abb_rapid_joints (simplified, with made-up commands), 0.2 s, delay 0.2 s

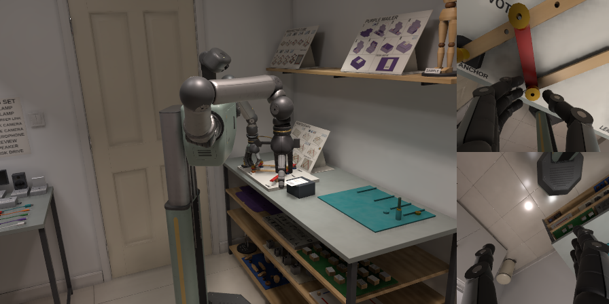R joints 163 60 -142 130 -84 33 55, 378 -346 374, 0 -1 -100, 0 100 -1, 126, tips 0 -75 145, 23 74 147, 0 74 147, -23 74 147. L joints 28 115 -92 96 -27 17 -133, 122 705 71, 0 -1 -100, 84 -55 1, 32, tips 0 25 145, 23 -24 146, 0 -24 147, -23 -24 147. Torso joints 793. Base. Camera 457 -1538 800, -21 94 -27, 98 20 -5
T_ROB_R: MoveAbsJ [162.8,60.3,-142.1,129.6,-84.2,32.5,55.4], v10, fine, tool0;
T_ROB_R: g_MoveTo 126.1;
T_ROB_R: Set_thumb [0.0,-75.3,145.1];
T_ROB_R: Set_index [23.0,73.6,146.7];
T_ROB_R: Set_middle [0.0,73.6,146.7];
T_ROB_R: Set_ring [-23.0,73.6,146.7];
T_ROB_L: MoveAbsJ [27.7,114.7,-92.2,95.9,-26.8,17.0,-132.6], v10, fine, tool0;
T_ROB_L: g_MoveTo 31.8;
T_ROB_L: Set_thumb [0.0,25.4,144.8];
T_ROB_L: Set_index [23.0,-23.6,146.3];
T_ROB_L: Set_middle [0.0,-24.1,147.1];
T_ROB_L: Set_ring [-23.0,-23.7,146.6];
Set_torso [793.0];
Set_base [0.0,0.0,0.0];

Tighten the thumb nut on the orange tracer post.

T_ROB_L: MoveAbsJ [38.1,114.8,-96.5,95.1,-33.4,15.4,-86.6], v300, fine, tool0;
T_ROB_L: Set_thumb [0.0,25.3,144.8];
T_ROB_L: Set_index [23.0,-22.9,146.3];
T_ROB_L: Set_middle [0.0,-24.4,147.0];
T_ROB_L: Set_ring [-23.0,-23.2,146.0];
Set_base [0.2,-0.1,0.0];
